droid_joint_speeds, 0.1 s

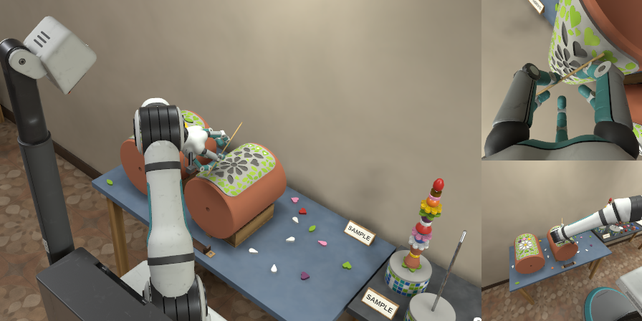R joints -52 37 91 -63 61 19, 602 371 289, 70 -37 -61, 39 91 -11, 49, tips 0 -17 141, 38 1 145, 23 33 146, -23 33 146, -38 1 144. Torso joints 649. Base. Camera -403 -521 1298, 62 50 -61, 65 -76 4

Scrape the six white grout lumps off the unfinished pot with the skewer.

[0.01, 0.12, -0.18, 0.03, 0.03, -0.07, 0.79, 0.000, 0.000, 0.000, 0.000, 0.000, 0.000, 0.000, 0.000, 0.000, 0.000, 0.000, 0.000, 0.000, 0.000, 0.000, 0.000, 0.000, 0.000, 0.00]
